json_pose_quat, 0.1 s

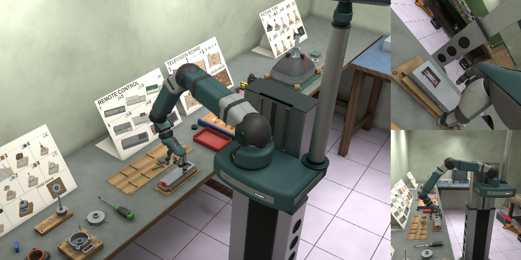R -38 -431 55, 19 0 -98, -3 100 0, 53, tips 15 1 124, 15 94 125, 6 44 74. Base. Camera 1135 670 1369, -63 -53 -57, -65 76 1
{"arm": {"position": [-0.038, -0.431, 0.055], "rotation": [0.094, -0.016, 0.995, -0.001], "gripper": 0.053, "thumb": [0.015, 0.001, 0.124], "index": [0.015, 0.094, 0.125], "middle": [0.006, 0.044, 0.074]}, "base": [0.000, 0.000, 0.000]}

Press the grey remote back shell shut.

{"arm": {"position": [-0.037, -0.456, 0.058], "rotation": [0.094, -0.023, 0.995, 0.000], "gripper": 0.045, "thumb": [0.015, 0.008, 0.125], "index": [0.015, 0.084, 0.126], "middle": [0.006, 0.043, 0.074]}}
